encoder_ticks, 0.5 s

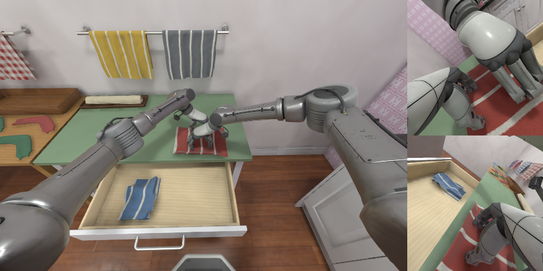R joints 80 34 -95 86 110 -32 -37, 641 14 819, 0 0 -100, 1 100 0, 65, tips 12 10 134, 25 92 135, 7 91 136, -12 93 132. L joints 66 17 -50 46 91 -69 -63, 750 17 820, 0 0 -100, 2 100 0, 65, tips 12 -10 134, 25 -91 135, 6 -92 135, -12 -92 131. Torso joints 728. Base. Head 0 46. Camera 138 0 1428, 69 0 -72, 0 -100 0
2956,2431,965,3026,3299,1684,1632,65,12,10,134,25,92,135,7,91,136,-12,93,132,2796,2236,1482,2574,3082,1268,1335,65,12,-10,134,25,-91,135,6,-92,135,-12,-92,131,728,0,0,2048,2048,2569

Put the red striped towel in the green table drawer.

2950,2428,967,3019,3298,1683,1628,66,12,10,134,25,92,135,7,92,136,-12,93,132,2797,2226,1483,2550,3083,1271,1318,66,12,-10,134,25,-91,135,6,-92,135,-12,-92,131,728,0,0,2048,2048,2569
